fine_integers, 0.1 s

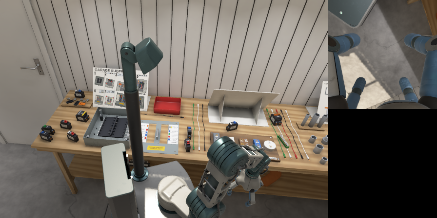R 399 -54 923, 1 5 -100, 99 -13 0, 108, tips 0 -64 158, 63 0 157, 0 64 158, -63 0 157. Base. Camera -138 -508 1939, 22 73 -65, 96 -28 1
39856,-5364,92330,-23372,-20476,-650,10831,0,-6378,15763,6321,0,15742,0,6354,15764,-6280,0,15717,0,0,0

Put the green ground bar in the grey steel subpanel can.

39828,-5371,92344,-23374,-20478,-659,10805,0,-6406,15735,6293,0,15751,0,6410,15734,-6253,0,15705,6110,-90,-322
